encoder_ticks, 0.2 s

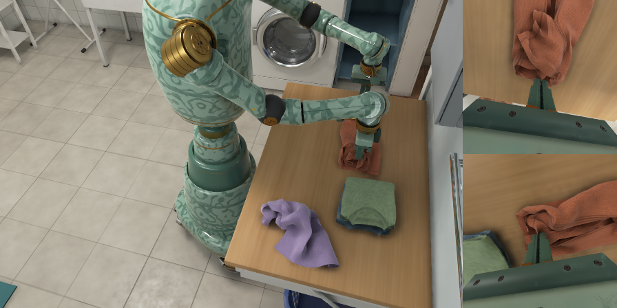R joints 41 -15 -4 62 126 125 147, 536 -99 840, -1 0 -100, 0 100 0, 2. L joints 55 22 -56 75 88 -114 -13, 529 169 864, 0 -1 -100, -100 1 0, 2. Torso joints 374. Base. Camera 438 -1022 1790, -24 64 -73, 96 28 -6
2518,1873,2006,2759,3487,3465,3719,2,2674,2301,1412,2898,3048,753,1900,2,374,0,0,2048

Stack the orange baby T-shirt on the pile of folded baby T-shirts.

2513,1870,2018,2745,3494,3434,3731,4,2667,2303,1413,2892,3037,767,1886,0,374,0,0,2048
